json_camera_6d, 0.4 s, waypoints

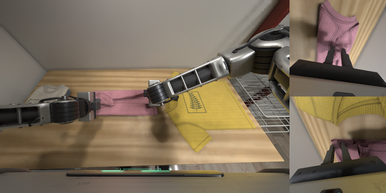R 39 -19 550, -1 -4 100, 2 100 4, 22. L -228 34 503, -1 -4 100, -2 -100 -4, 22. Base. Head 0 54. Camera 1284, 0 -58 -81
{"right": {"position": [0.039, -0.019, 0.550], "rotation": [1.000, -0.020, 0.011, 0.019, 0.999, 0.039], "gripper": 0.022}, "left": {"position": [-0.228, 0.034, 0.503], "rotation": [-1.000, 0.018, -0.014, -0.018, -0.999, -0.035], "gripper": 0.022}, "base": [0.000, 0.000, 0.000], "head": [0.002, 0.949]}

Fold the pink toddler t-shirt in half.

{"right": {"position": [0.039, 0.003, 0.518], "rotation": [1.000, -0.019, 0.013, 0.023, 0.909, -0.416], "gripper": 0.022}, "left": {"position": [-0.228, 0.061, 0.467], "rotation": [-1.000, 0.015, -0.015, -0.020, -0.909, 0.417], "gripper": 0.022}, "base": [0.000, 0.000, 0.000], "head": [0.002, 0.949]}
